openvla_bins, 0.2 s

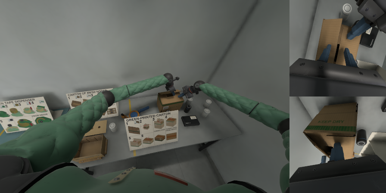R 341 -1 949, -53 42 74, 21 91 -36, 0. L 274 -38 945, 42 53 74, 23 72 -65, 43. Base. Camera 1675, 0 -68 -74

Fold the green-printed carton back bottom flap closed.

128 128 128 128 128 128 0 129 140 136 128 128 128 99 128 128 128
